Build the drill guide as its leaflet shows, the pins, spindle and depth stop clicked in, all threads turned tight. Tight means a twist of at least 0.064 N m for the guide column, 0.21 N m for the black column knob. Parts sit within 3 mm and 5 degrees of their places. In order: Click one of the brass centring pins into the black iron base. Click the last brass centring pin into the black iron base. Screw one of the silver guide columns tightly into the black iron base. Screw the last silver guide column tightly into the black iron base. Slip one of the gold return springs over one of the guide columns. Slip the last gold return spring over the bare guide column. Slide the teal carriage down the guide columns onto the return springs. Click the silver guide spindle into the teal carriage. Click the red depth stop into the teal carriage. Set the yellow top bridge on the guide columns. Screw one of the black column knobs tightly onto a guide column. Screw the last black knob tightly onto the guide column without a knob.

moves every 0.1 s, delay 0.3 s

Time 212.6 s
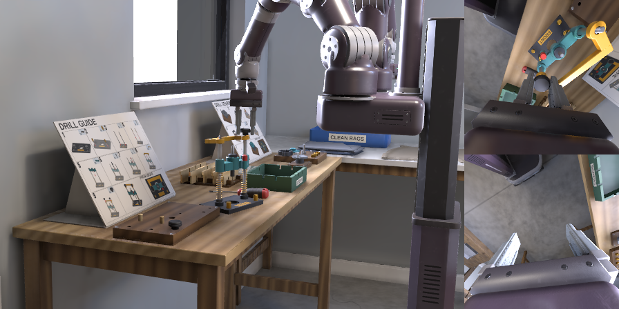C510 R624541733499600500418499558094e608431691 L513562684500600501404500528031e537458638

L501499499500561501500
L501499499500561500500
L501499499500560500500
L501499498500560500500
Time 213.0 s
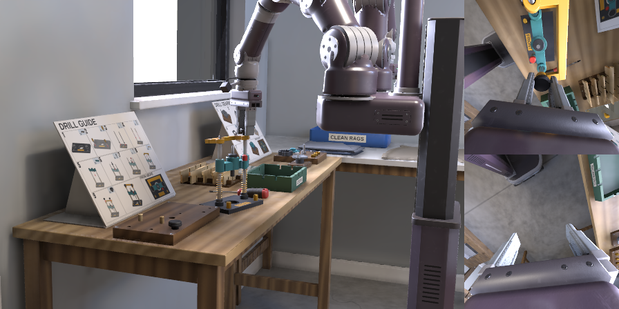C510 R624541733499600500418499558094e608431691 L513562684500600500462500592031e537458638

L501499498500561500500
L501499498500557500511
L501499498500536500500
L501499499500514500500
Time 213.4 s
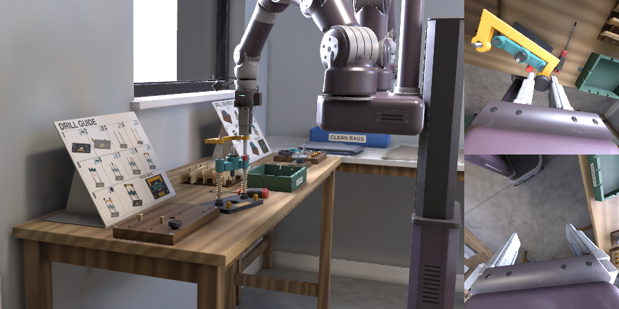C510 R624541733499600500418499558094e608431691 L513562684501600500548499588031e537458638

L500499499
hold
hold
hold
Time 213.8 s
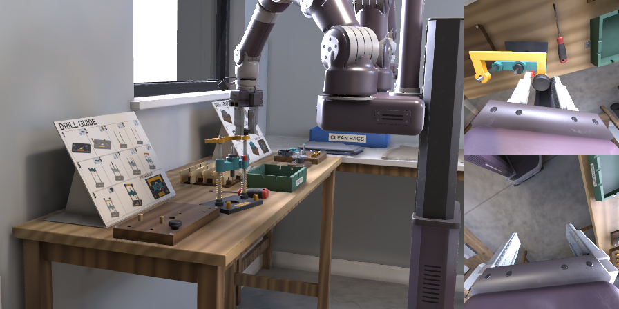C510 R625541733499600500418499558094e608431691 L513562684501600500574499568042e537458638

L500499499500475500500
L500499499500450500500
L500499499501440500500
L500499499501439500500
L500499498500440500500
